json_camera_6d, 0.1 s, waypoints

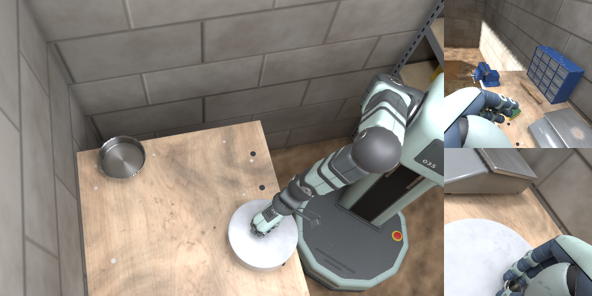R 118 237 1239, -3 50 86, -88 40 -26, 9, tips 13 26 104, 17 47 105, 3 48 105, -11 43 102. L 461 224 822, -89 20 40, -10 -96 27, 81, tips 13 10 103, 18 -89 104, 3 -89 105, -11 -90 102. Camera 1320, 3 -42 -91
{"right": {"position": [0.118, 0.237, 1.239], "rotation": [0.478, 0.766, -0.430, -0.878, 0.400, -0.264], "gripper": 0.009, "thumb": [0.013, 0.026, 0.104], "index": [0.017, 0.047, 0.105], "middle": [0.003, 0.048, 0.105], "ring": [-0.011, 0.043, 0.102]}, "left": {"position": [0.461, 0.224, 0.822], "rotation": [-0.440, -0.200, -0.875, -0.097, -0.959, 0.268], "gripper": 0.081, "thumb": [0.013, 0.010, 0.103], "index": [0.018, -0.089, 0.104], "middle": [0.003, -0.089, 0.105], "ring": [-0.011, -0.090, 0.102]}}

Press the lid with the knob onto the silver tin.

{"right": {"position": [0.117, 0.238, 1.239], "rotation": [0.479, 0.762, -0.435, -0.877, 0.399, -0.266], "gripper": 0.012, "thumb": [0.013, 0.024, 0.104], "index": [0.017, 0.048, 0.105], "middle": [0.003, 0.049, 0.105], "ring": [-0.011, 0.044, 0.102]}, "left": {"position": [0.460, 0.223, 0.822], "rotation": [-0.440, -0.201, -0.875, -0.097, -0.958, 0.269], "gripper": 0.081, "thumb": [0.013, 0.010, 0.103], "index": [0.018, -0.089, 0.104], "middle": [0.003, -0.089, 0.105], "ring": [-0.011, -0.090, 0.102]}}
